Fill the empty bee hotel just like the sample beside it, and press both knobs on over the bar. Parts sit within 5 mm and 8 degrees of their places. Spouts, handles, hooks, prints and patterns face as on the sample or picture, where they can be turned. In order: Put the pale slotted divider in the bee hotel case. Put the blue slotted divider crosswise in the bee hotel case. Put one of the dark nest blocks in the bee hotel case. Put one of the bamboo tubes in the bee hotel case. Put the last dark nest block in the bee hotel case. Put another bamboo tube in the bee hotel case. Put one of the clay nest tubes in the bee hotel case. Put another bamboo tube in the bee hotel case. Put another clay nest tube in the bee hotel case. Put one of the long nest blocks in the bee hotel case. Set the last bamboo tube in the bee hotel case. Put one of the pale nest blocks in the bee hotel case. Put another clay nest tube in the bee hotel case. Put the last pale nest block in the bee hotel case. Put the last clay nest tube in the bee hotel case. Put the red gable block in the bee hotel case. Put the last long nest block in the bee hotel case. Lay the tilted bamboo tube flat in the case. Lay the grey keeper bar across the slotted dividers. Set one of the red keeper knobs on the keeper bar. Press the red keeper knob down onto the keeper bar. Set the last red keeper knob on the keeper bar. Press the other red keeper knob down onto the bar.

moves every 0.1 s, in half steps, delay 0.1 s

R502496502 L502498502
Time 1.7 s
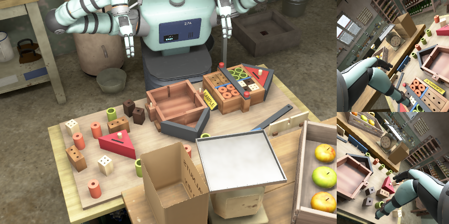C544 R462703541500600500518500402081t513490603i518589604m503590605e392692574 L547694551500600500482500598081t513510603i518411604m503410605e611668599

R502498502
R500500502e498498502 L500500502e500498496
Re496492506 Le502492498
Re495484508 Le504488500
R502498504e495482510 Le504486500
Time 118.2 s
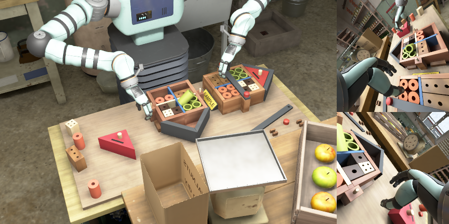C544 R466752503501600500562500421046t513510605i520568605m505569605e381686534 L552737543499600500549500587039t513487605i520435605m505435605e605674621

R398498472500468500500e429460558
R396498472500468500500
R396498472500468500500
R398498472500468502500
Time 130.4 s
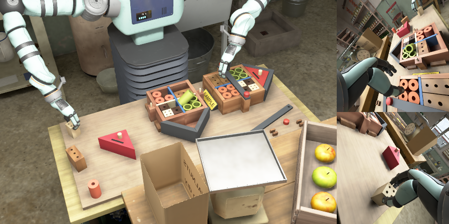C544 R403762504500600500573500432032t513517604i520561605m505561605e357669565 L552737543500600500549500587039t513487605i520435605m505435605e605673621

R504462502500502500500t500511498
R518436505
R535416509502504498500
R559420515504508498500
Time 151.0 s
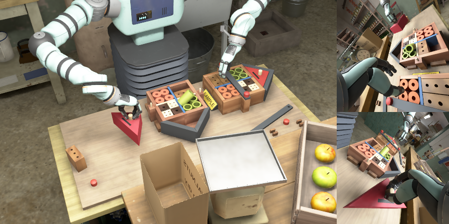C544 R463738488499600501599501516009t513527604i521548605m506549605e388689530 L552737543499600500549500587039t513487605i520435605m505435605e605673621

R535486511500536500500
R535488513500536500500
R535490513500538500500
R535490511500538500500e515478493
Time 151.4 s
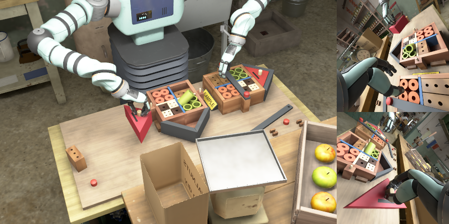C544 R471736490499600502599501487009t513527604i521548605m506549605e388685530 L552737543499600500549500587039t513487605i520435605m505435605e605673621

R535492511500536500500e519476491
R535492513500538500500
R533494513500538500500
R533494511500538500500
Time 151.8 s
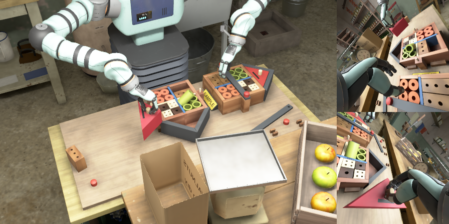C544 R479736492499600502592502460009t513527604i521548605m506549605e391680529 L552737543499600500549500587039t513487605i520435605m505435605e605673621

R535496511502538502500
R535496513502538502500
R535496511500538500500
R535496511500538500500
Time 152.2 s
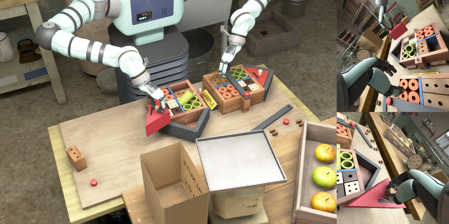C544 R488736494499600503574503433009t513527604i521548605m506549605e400677525 L552737543499600500549500587039t513487605i520435605m505435605e605673621

R535496513500538502500
R535496513500538502500
R533496511500538500500
R533496511500538500500
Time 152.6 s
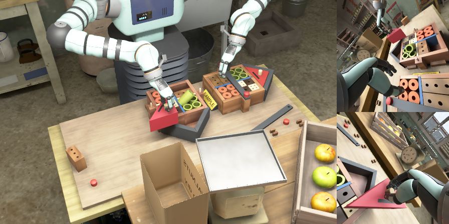C544 R495736496498600504555504417009t513527604i521548605m506549605e408676523 L552737543499600500549500587039t513487605i520435605m505435605e605673621

R533496511500538502500i499496499m499495498
R533498511500538502500
R535498513500538502500
R535498511500538502500
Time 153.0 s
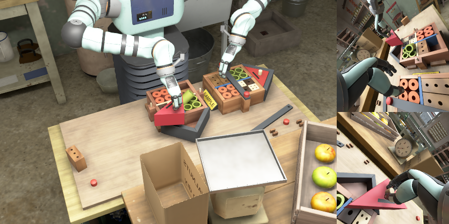C544 R504736498498600504525505403009t513527604i521548605m505549605e425673522 L552737543499600500549500587039t513487605i520435605m505435605e605673621

R533498511500538502500
R533500511500538502500
R533502513500536502500
R527504510498532500500
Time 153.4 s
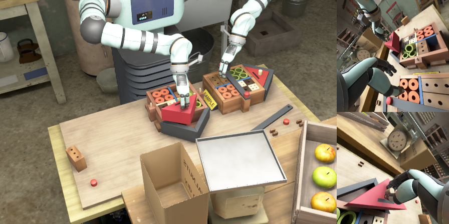C544 R511737500498600505500505400009t513527604i521548605m505549605e437671523 L552737543499600500549500587039t513487605i520435605m505435605e605673621

R521506508498524500500
R512504505500514500500
hold
R496498502
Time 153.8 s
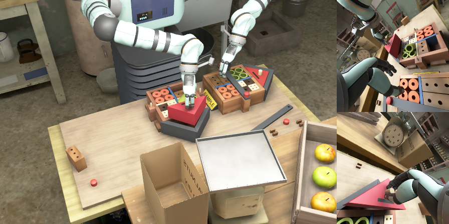C544 R515739501498600505485505401009t513527604i521548605m505549605e447671526 L552737543499600500549500587039t513487605i520435605m505435605e605673621

hold
hold
hold
R498502504504494502500
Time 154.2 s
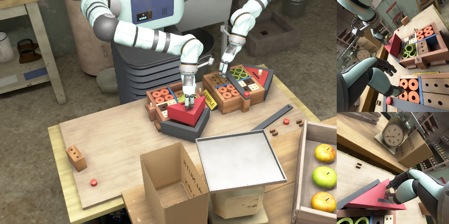C544 R515739501498600505485505401009t513527604i521548605m505549605e447671526 L552737543499600500549500587039t513487605i520435605m505435605e605673621

R496506504506490504500
R496508504504492502500
R496508502
R498504498
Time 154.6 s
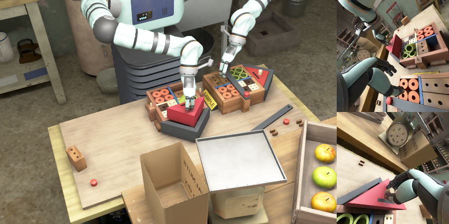C544 R515741501496600508490507401009t513527604i521548605m505549605e447673525 L552737543499600500549500587039t513487605i520435605m505435605e605673621

R500498494
R500496494
R500498494500500500500
R500500498
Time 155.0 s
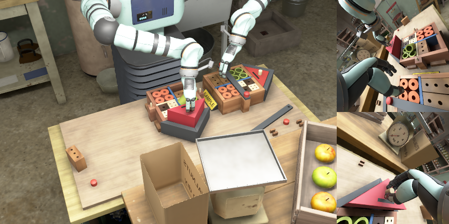C544 R515742500496600508490507401009t513527604i521548605m505549605e447674525 L552737543499600500549500587039t513487605i520435605m505435605e605673621

R498504500
R496506502
R496506504
R498504504
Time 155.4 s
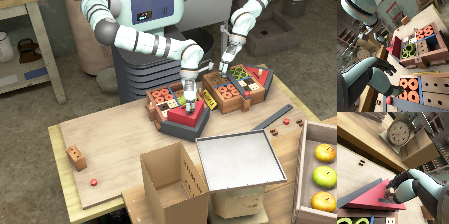C544 R515744500496600508490507401009t513527604i521548605m505549605e447675525 L552737543499600500549500587039t513487605i520435605m505435605e605673621

hold
hold
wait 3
R496494502
hold
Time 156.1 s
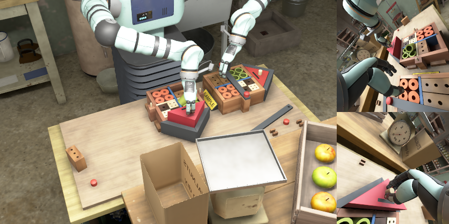C544 R515744500496600508490507401009t513527604i521548605m505549605e448676525 L552737543499600500549500587039t513487605i520435605m505435605e605673621

hold
R496496502
hold
hold
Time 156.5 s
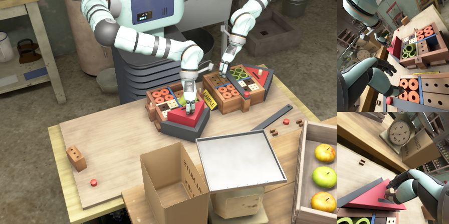C544 R515744500496600508490507401009t513527604i521548605m505549605e447676525 L552737543499600500549500587039t513487605i520435605m505435605e605673621

R498506504498500500500
R497516508494500500500
R495524510492500499500
R495530510492500497500
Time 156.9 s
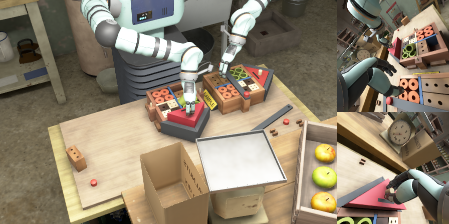C544 R515747501496600505490504401009t513527604i521548605m505549605e448677525 L552737543499600500549500587039t513487605i520435605m505435605e605673621

R495530508492500497500
R494528505494500498500t500508498m500497499
R496522506496500498500t500503499i500499499m500499499
R498514504t500499500i500501500m500501500
